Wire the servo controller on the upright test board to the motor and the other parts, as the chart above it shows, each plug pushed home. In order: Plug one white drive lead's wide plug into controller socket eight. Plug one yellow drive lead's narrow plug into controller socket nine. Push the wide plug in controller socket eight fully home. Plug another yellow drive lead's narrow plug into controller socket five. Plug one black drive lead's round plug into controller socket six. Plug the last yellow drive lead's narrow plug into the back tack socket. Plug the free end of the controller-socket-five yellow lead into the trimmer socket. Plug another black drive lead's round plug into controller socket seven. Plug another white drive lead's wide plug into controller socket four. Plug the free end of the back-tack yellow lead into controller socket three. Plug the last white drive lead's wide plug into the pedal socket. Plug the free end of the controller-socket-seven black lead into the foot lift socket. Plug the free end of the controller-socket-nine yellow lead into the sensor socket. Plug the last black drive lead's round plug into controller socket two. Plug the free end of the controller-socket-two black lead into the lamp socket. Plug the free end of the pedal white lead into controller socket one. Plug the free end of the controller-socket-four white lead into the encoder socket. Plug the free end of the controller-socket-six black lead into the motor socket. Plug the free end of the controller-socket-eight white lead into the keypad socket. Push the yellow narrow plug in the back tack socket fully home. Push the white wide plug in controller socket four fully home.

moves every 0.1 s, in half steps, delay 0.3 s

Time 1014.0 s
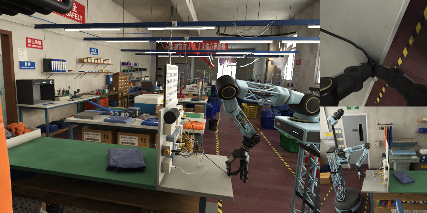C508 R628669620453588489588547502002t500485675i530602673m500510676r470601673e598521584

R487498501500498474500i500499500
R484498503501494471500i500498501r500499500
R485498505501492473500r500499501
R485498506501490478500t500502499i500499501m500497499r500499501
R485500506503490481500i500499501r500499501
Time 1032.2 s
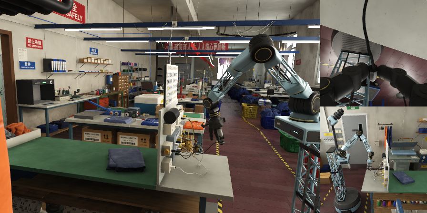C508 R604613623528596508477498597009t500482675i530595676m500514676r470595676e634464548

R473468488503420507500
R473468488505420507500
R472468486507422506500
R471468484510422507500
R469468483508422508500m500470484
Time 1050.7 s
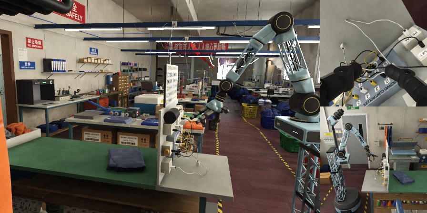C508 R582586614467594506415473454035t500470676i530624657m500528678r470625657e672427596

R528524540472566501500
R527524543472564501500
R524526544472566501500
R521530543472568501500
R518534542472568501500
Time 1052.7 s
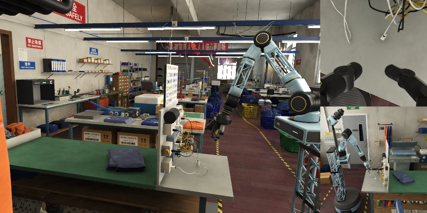C508 R602614644463593497488498599036t500470676i530624657m500528678r470625657e678445659

R510522507496506511500e538556573
R509522505496506511500e535556565
R511532504497504512500e541576578
R514542507498504516500e547596587
R515548509499504518500e550606585
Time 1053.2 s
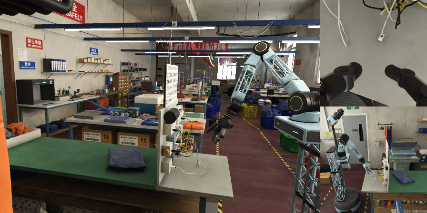C508 R603619646455589497493500600036t500470676i530624657m500528678r470625657e688460680

R512548508500502520500e546610576
R506552508499502522500e544616570
R502556510500502524500e541622565
R497562512500502524500e537628556
R491564510500502526500e532624549
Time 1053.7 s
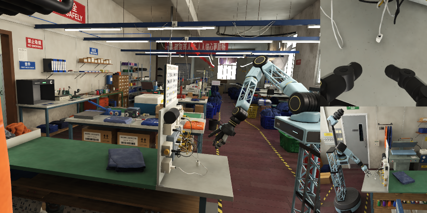C508 R606630648442582497496500600036t500470676i530624657m500528678r470625657e698483700

R490562511499500527500e531622537
R489560509500500524500e533616531
R492548508500500520500e531596521
R496534506499500513500e529574511
R499518503e522544506
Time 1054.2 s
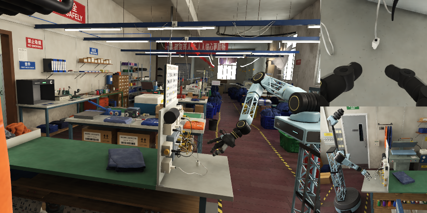C508 R603647651424565497496500600036t500470676i530624657m500528678r470625657e709521715

R501506502501502502500e510520502
Re500504500
R499502498500500500500
hold
Re519516503
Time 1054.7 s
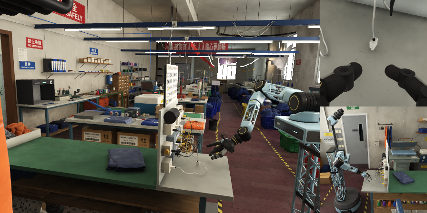C508 R602652652420560498497500600036t500470676i530624657m500528678r470625657e713531717

Re539532505
Re554546505
Re558550503
Re555550500
Re556550499
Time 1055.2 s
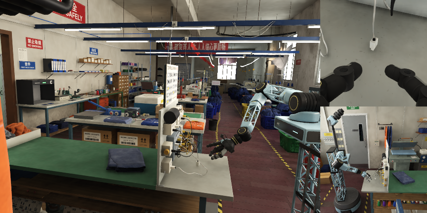C508 R602652652420560498497500600036t500470676i530624657m500528678r470625657e720537718

Re555554496
Re550552494
Re549552492
Re550556489
Re546556486
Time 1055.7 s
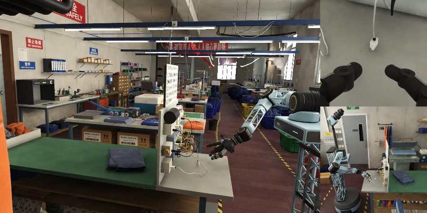C508 R602652652420560498497500600036t500470676i530624657m500528678r470625657e731548717

Re544554485
R500502504501496502500
R500506511502488504500
R497512523502476505500e511466504
R494518536502464510500e502454505
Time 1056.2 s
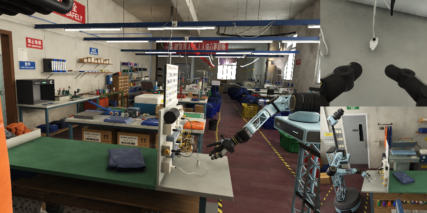C508 R602652652420560497497500600036t500470676i530624657m500528678r470625657e743562715

R492524543503456512500e505472502
R487526541503452512500
R483522536500450511500
R473520529498448510500
R464520522497448508500
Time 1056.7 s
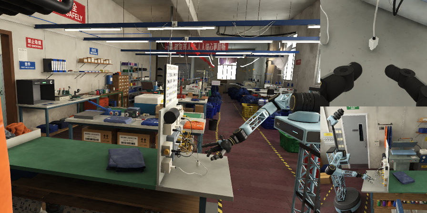C508 R600656659420554476468495595036t500470676i530624657m500528678r470625657e745556715

R454520514497450508500
R451518508496452506500
R454514500495462504500e405524502
R460510493497476503500e424510501
R468508486498488501500
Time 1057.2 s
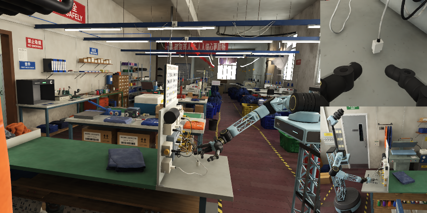C508 R592662664435547440429492570036t500470676i530624657m500528678r470625657e735563715

R474506481500496500500
R476506480
R479504483
R483504486
R489502490
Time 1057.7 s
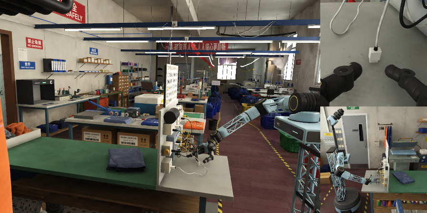C508 R582664661445545429419492558036t500470676i530624657m500528678r470625657e715568715

R494502496
R497500499
hold
hold
hold
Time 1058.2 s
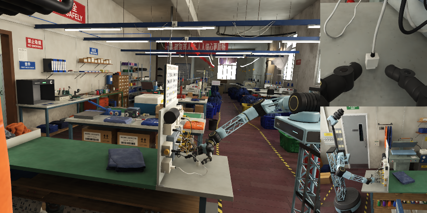C508 R579665658445545429419492558036t500470676i530624657m500528678r470625657e713569715

hold
R498500495501498502500m500499500
R497500488503496501500t500501500
R494502485504496500500
R493502484504496500500
R494500485503498501500
R493500490
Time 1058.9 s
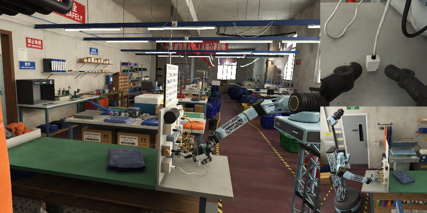C508 R579665657446546429418491557035t500470676i530624657m500528678r470625657e712569715

R492500492
R492502491
R494502492
R497500493
hold
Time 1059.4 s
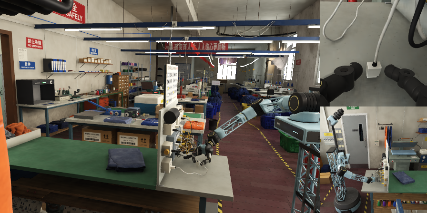C508 R577666653447546429417490555034t500470676i530624657m500528678r470625657e708568715

R499500498
Rt500502500m500499500
Rt500505500m500495500
hold
Rt500505500m500495500
Rt500505500m500495500
Rt500505500m500495500
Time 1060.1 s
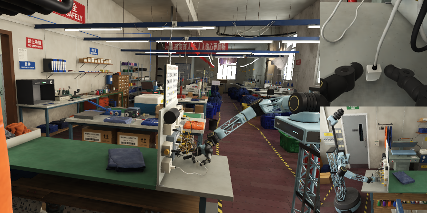C508 R576666653447546429417490556031t500472676i530624657m500526678r470625657e708568715

Rt500505500m500495500
Rt500504499i500499501m500494498r500499501
Rt500512495i500495505m500481492r500494505
Rt500519491i500493506m500469485r500493506
Rt500521490i500493506m500468484r500493506
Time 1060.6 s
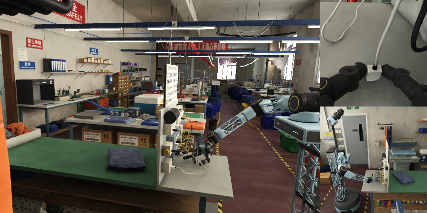C508 R576666653447546429417490556019t500478676i530624657m500520679r470625657e708568715

Rt500522490i500492506m500467484r500492506
Ri500492506r500492506
R506498499t500521491i500492506r500492506
R513496501i500492505r500492505
R526494504i500493505r500492505
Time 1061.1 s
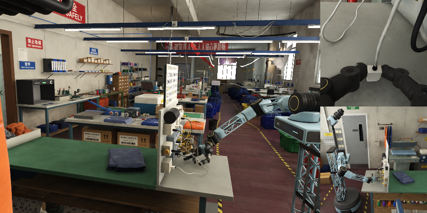C508 R576666653447546429417490556016t500480675i530615665m500519677r470615665e708568715

R537494505
R547492503i500496502r500494503
R548490501i500502499
R530494500i500502498r500495502
Ri500499500r500495502
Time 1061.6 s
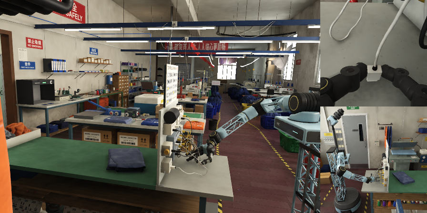C508 R583665653447547429418490556016t500480675i530605672m500519677r470604672e715566716

hold
Ri500495502r500496502
Ri500495502
R503498501502502499500i500495502
R509494500503508497500i500494502
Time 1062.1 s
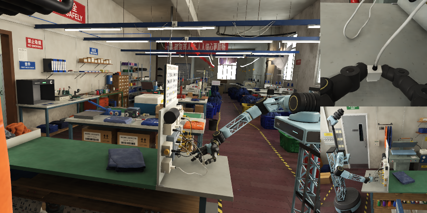C508 R588664653447546429418490556016t500480675i530603673m500519677r470597675e718565716

R517488499504520494500
R528480499507532490500
R537470499508542488500
R540464496511544484500
R534462494511544480500
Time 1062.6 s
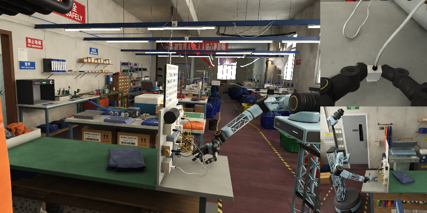C508 R590662654441550436423491564016t500480675i530594676m500519677r470594677e724558717

R527464492510536478500
R520464491508530479500e435370491
R516464493508526479500e418370481
R512462493508522479500
R509460492507518477500
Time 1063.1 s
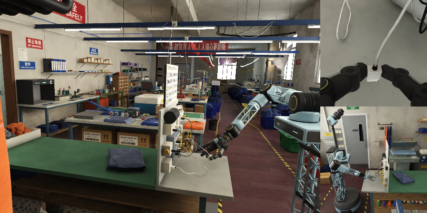C508 R599653653432565465451495587016t500480675i530594676m500519677r470594677e721528717

R509460492507518477500
R505460491509514476500
R502458490508508479500
R499458492508504479500
R499458492507502477500
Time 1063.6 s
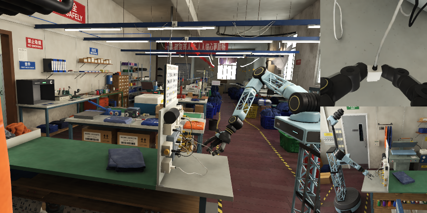C508 R603643652441579483468497595016t500480675i530594676m500519677r470594677e698494706

R496458491508500479500
R492460491508496483500
R492462492508494483500
R491462495508494483500
R486460493509490485500
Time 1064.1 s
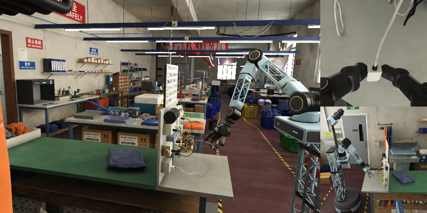C508 R603633650455589491471495596016t500480675i530594676m500519677r470594677e681470687

R482460493510482489500
R481460495514478492500
R479458496514476492500
R473450494516468493500
R470446496520462496500
